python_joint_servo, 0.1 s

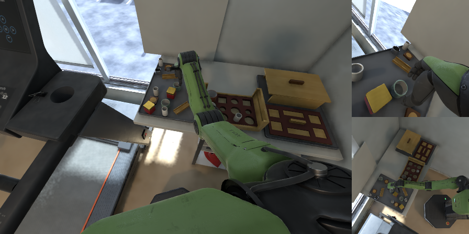R joints 44 3 63 -70 4, 709 -194 83, -1 0 -100, 100 -10 -1, 55, tips 15 12 125, 24 82 126, 6 82 126, -10 40 66. Torso joints 708. Base. Camera 118 -18 650, 52 -14 -84, -26 -97 0
arm.servo_j([0.759, 0.059, 1.102, -1.223, 0.072])
arm.gripper.move(0.055)
arm.move_thumb(0.015, 0.012, 0.125)
arm.move_index(0.024, 0.082, 0.126)
arm.move_middle(0.006, 0.082, 0.126)
arm.move_ring(-0.010, 0.040, 0.066)
torso.move(0.708)
base.move(0.000, 0.000, 0.000)

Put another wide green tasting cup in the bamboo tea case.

arm.servo_j([0.775, 0.044, 1.016, -1.152, 0.052])
arm.move_thumb(0.015, 0.011, 0.125)
arm.move_ring(-0.010, 0.040, 0.065)
